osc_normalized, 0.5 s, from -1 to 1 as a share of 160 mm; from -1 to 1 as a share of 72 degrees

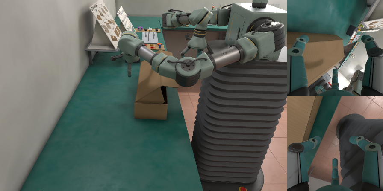R 290 8 988, 6 -1 -100, -100 -1 -6, 85, tips 0 -50 147, 43 25 146, -44 25 147. L 609 16 999, -1 -77 -64, 79 -40 47, 142, tips 0 81 146, 70 -41 147, -70 -41 147. Base. Camera 517 1128 1436, 2 -86 -50, -100 -4 2

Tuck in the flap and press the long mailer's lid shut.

[0.039, -0.002, -0.181, 0.001, 0.030, 0.000, -0.20, 0.000, 0.000, 0.000, 0.000, 0.000, 0.000, 0.000, 0.000, 0.000, -0.082, 0.001, -0.202, 0.000, 0.000, 0.000, -1.00, 0.000, 0.000, 0.000, 0.000, 0.000, 0.000, 0.000, 0.000, 0.000, 0.000, 0.000, 0.000]
